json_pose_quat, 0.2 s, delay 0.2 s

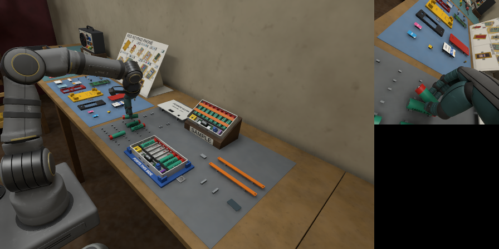R 450 160 48, -7 -19 -98, 35 91 -20, 13, tips 13 26 104, 19 52 105, 6 51 106. Base. Camera 51 -585 508, 60 61 -52, 73 -68 6
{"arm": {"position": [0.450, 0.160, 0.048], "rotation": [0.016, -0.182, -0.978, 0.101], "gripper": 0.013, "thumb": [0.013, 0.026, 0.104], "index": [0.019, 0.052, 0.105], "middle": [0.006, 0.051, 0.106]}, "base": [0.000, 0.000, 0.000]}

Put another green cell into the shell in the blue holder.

{"arm": {"position": [0.446, 0.136, 0.054], "rotation": [0.048, -0.328, -0.929, 0.166], "gripper": 0.000, "thumb": [0.014, 0.035, 0.101], "index": [0.019, 0.048, 0.103], "middle": [0.005, 0.045, 0.103]}}
